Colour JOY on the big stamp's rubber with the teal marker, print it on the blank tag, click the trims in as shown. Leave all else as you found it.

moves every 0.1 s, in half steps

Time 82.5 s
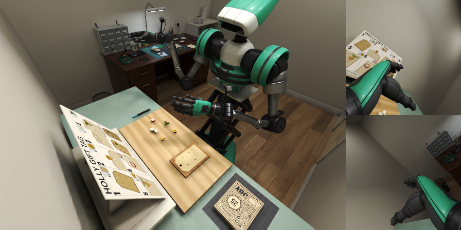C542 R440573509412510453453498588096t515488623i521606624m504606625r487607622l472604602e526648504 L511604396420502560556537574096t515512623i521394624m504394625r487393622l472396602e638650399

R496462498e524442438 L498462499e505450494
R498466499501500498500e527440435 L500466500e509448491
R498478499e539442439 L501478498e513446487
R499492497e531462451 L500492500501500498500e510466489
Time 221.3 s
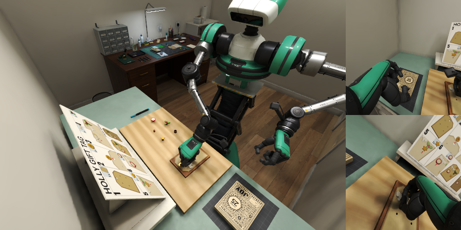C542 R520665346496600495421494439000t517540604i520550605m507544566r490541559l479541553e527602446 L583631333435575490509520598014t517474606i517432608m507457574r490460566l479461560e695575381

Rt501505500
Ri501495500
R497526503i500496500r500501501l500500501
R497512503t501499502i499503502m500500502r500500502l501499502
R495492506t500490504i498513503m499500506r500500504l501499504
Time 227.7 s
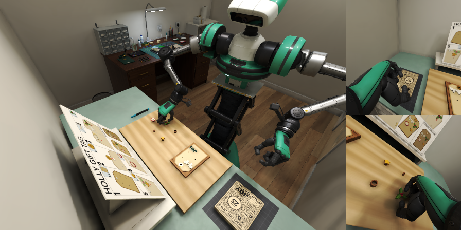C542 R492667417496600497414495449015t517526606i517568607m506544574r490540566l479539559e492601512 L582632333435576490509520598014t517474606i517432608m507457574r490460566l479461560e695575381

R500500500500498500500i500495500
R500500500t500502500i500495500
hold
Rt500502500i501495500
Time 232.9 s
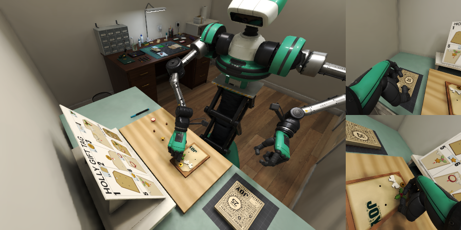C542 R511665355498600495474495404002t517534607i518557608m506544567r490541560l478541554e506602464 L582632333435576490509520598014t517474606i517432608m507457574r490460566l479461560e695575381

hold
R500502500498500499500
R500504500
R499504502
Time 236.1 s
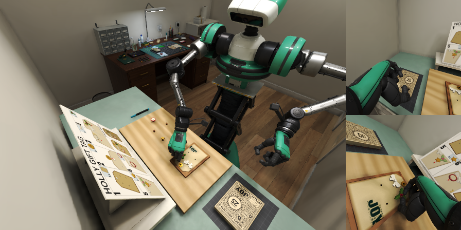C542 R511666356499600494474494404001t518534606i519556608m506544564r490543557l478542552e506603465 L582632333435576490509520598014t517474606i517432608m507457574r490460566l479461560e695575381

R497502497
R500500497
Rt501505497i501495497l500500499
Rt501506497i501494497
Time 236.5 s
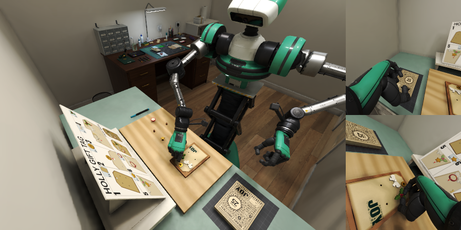C542 R511666356499600495474494404001t518534606i519556608m507544563r490543557l478542552e506603465 L582632333435576490509520598014t517474606i517432608m507457574r490460566l479461560e695575381

Rt501507496i501493496m500501499r500501499
Rt501508496i501492496
Rt501509496i502491495
R498504499
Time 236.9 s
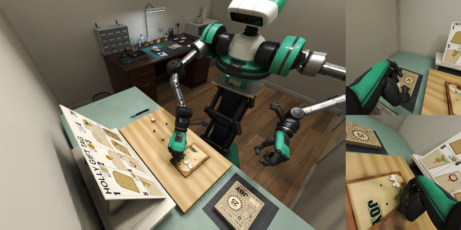C542 R511666356499600494474494404001t518534606i519556608m506545563r490543556l478542551e506603465 L582632333435576490509520598014t517474606i517432608m507457574r490460566l479461560e695575381

R498506499
R500500500
hold
hold
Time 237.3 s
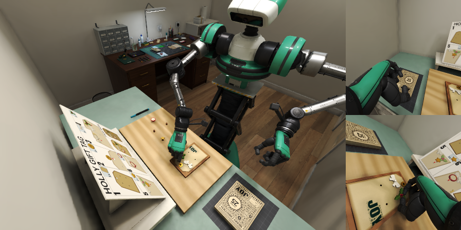C542 R511666356499600494474494404001t518534606i519556608m506545563r490543556l478542551e506603465 L582632333435576490509520598014t517474606i517432608m507457574r490460566l479461560e695575381

hold
hold
hold
Ri501492495
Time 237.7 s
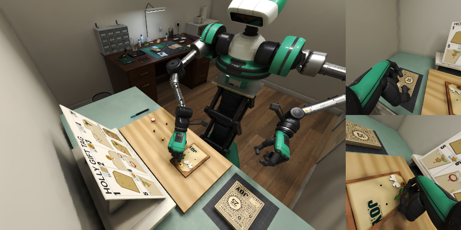C542 R511666356499600494474494404001t518534606i519556608m506545563r490543556l478542551e506603465 L582632333435576490509520598014t517474606i517432608m507457574r490460566l479461560e695575381

Rt500504498i500496498
Rt500499500i501500500
Ri500501500
Rt500498500i500502500
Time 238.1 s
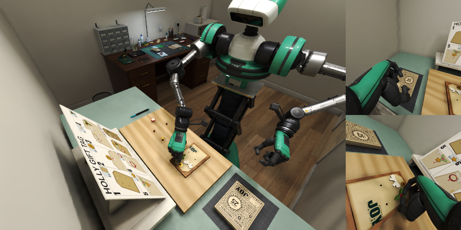C542 R511666356499600494474494404002t518534606i520556608m506545563r490543556l478542551e506603465 L582632333435576490509520598014t517474606i517432608m507457574r490460566l479461560e695575381

Rt500497500i500502500
Rt500496501i500503500
Rt500495500i499508499m500499505r500500503l500499501
Rt500498500i499506499m500499506r500498506l501498505
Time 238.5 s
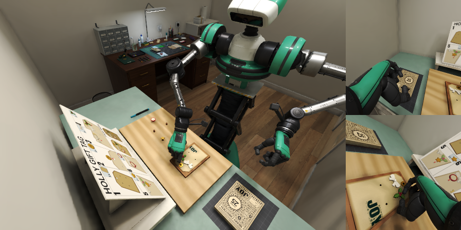C542 R511666356499600495474494404009t518529606i519561608m507545564r490543557l478541551e506603465 L582632333435576490509520598014t517474606i517432608m507457574r490460566l479461560e695575381

Rt500501500i499503500m500500506r500496505l500499504
Rm500500506r500498505l500499503
R500492500t500501500i499500500m500499505r500500502l500500502
R500482500m500499504r500500502
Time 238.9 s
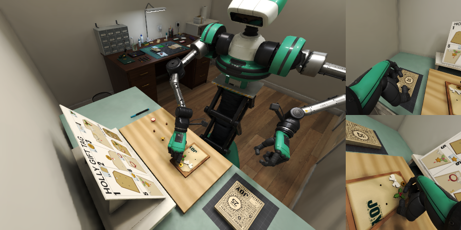C542 R511666356499600495474494404009t518530606i518564608m507544572r490540563l478540556e506603465 L582632333435576490509520598014t517474606i517432608m507457574r490460566l479461560e695575381

R506478499r500500502l501500502
R515484497502500501500r500500502
R514494496r500500502l500500502
R507498498l500500502
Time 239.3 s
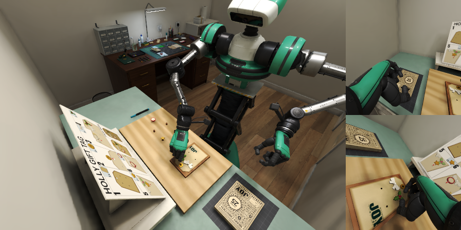C542 R513662355498600495474495404009t518530606i518565608m507543574r490540565l479539558e506602464 L582632333435576490509520598014t517474606i517432608m507457574r490460566l479461560e695575381

hold
hold
Rt500503500i501497500
Rt500505500i501495500
hold
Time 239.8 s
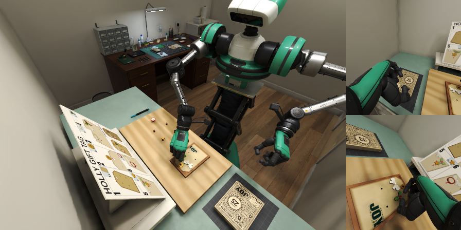C542 R513662355498600495474495404005t518532606i518562608m507543574r490540566l478539559e506602464 L582632333435576490509520598014t517474606i517432608m507457574r490460566l479461560e695575381

Ri500495500
Ri500495500
Rt500501500i500495500
Rt500502500i501495500
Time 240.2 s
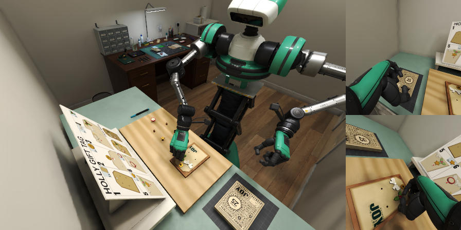C542 R513662355498600495474495404000t518535606i519556608m507543574r490540566l478539559e506602464 L582632333435576490509520598014t517474606i517432608m507457574r490460566l479461560e695575381

Rt500503500i501495500
Rt500503500
Rt500503500
R503500500t500504500
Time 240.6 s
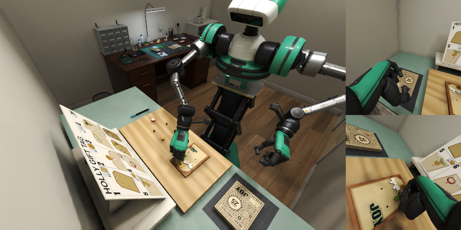C542 R513662355498600495474495404000t518538607i520552608m507543574r490540566l478539559e506602464 L582632333435576490509520598014t517474606i517432608m507457574r490460566l479461560e695575381

R503506500t500504500
R504514498t500500499i500498499
R503516500t500502498i500497498m500500498r500500498l501500499
R502520501t501504498i501495498m500500497r500500497l501500498
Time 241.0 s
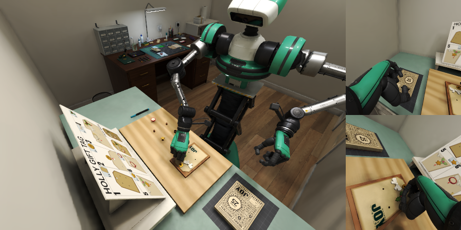C542 R514664355499600495474494404000t517540605i519551607m507543573r490540565l479539559e507603463 L582632333435576490509520598014t517474606i517432608m507457574r490460566l479461560e695575381

R499524502t501507496i501493496m500500497r500500497l501500497
R499530502t502509496i502491496m500500497r500500497
R499534502m500500497r500500497l500500498
R499536502t502509497m500500497r500500497l500500498
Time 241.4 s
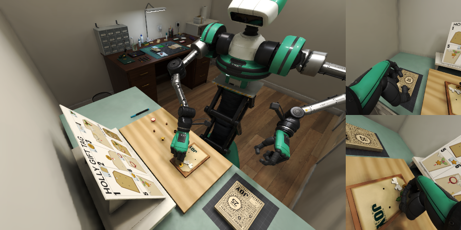C542 R514665354498600494474493404000t517540604i520550606m507544569r490540561l479540556e507603463 L583631333435575490509520598014t517474606i517432608m507457574r490460566l479461560e695575381

Rm500500497r500500497l500500498
Rm500500497r500501497l500501498
Rm500500497l500501498
Rm500500497r500501498l500501498
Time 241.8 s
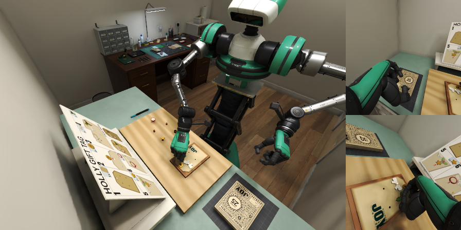C542 R514665354498600494474493404000t517540604i520550606m507544565r490541558l479541553e508604463 L583631333435575490509520598014t517474606i517432608m507457574r490460566l479461560e695575381

R499532502t502509497i502493497
R499518502t501502500i500500499m500500502r500500501l501499501
R495502506503498500500t500492503i498512502m499500507r500498503l501498503
R482478519503490500500t500485503i498518502m500500506r500499506l500499506
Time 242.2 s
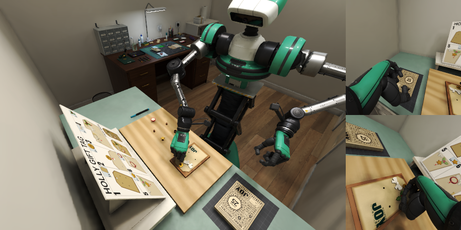C542 R513664355499600495475495403000t517537605i519557606m506543569r490540560l479539554e507604464 L583632333435576490509520598014t517474606i517432608m507457574r490460566l479461560e695575381

R464460535502480501500t500484503i498517502m500500503
R444464557500466500500t500489502m500500502l500500503e450472560
R427482575501456498500t500496500m500500504r500500502l500500502
R419492581501452498500r500500502
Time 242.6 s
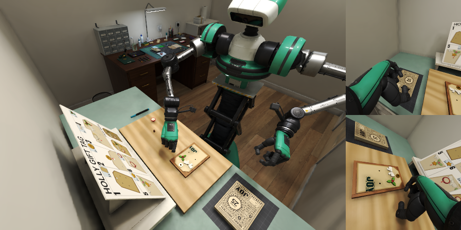C542 R501658368500600496501496400019t517523607i517570608m507543573r490540565l478539559e498599475 L582632333435576490509520598014t517474606i517432608m507457574r490460566l479461560e695575381

R420496577501454498500
R431496567501458498500
R445498556501466498500
R464506538501478498500
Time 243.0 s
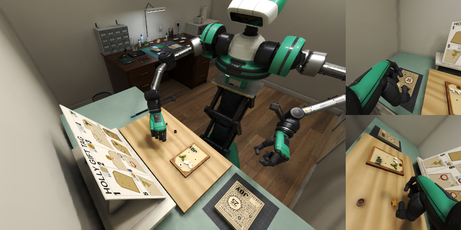C542 R487658381502600496528496404019t517523607i517570608m507543574r490540565l478539559e493599487 L582632333435576490509520598014t517474606i517432608m507457574r490460566l479461560e695575381

R481514521501488498500
hold
R497502500
hold
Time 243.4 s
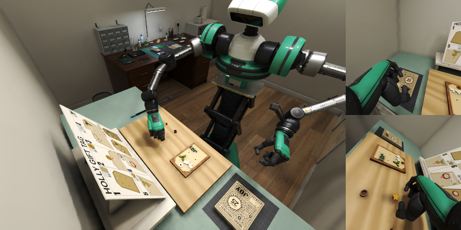C542 R486660383503600496531496405019t517523607i517570608m507543574r490540565l478539560e494600487 L582632333435576490509520598014t517474606i517432608m507457574r490460566l479461560e695575381

hold
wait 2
R502504501499498502500
R503508503
R505510504499498502500
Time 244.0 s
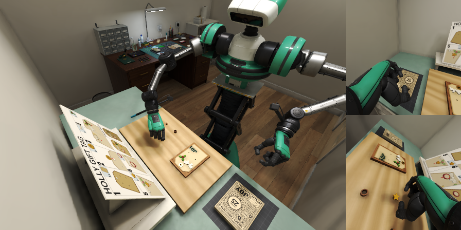C542 R486660383502600496532496405019t517523607i517570608m507543574r490540565l478539560e494600487 L582632333435576490509520598014t517474606i517432608m507457574r490460566l479461560e695575381

R505510504
R503512503500498500500
R502512501500498500500
R503510500
